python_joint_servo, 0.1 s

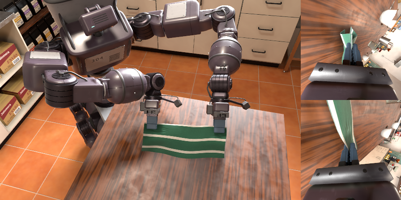R joints 131 34 -97 105 -111 99 -136, 662 19 79, 58 -40 -71, 58 -41 71, 3. L joints 112 78 -90 99 -95 32 -71, 810 228 81, 59 -40 -71, 58 -40 71, 3. Torso joints 126. Camera 1204 -226 850, -63 29 -72, 47 88 -6
right.servo_j([2.286, 0.590, -1.692, 1.839, -1.945, 1.734, -2.372])
right.gripper.move(0.003)
left.servo_j([1.957, 1.364, -1.566, 1.735, -1.665, 0.564, -1.246])
left.gripper.move(0.003)
torso.move(0.126)

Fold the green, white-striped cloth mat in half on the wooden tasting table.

right.servo_j([2.336, 0.491, -1.802, 1.852, -1.953, 1.737, -2.244])
right.gripper.move(0.000)
left.servo_j([1.881, 1.427, -1.569, 1.820, -1.841, 0.423, -1.123])
left.gripper.move(0.000)
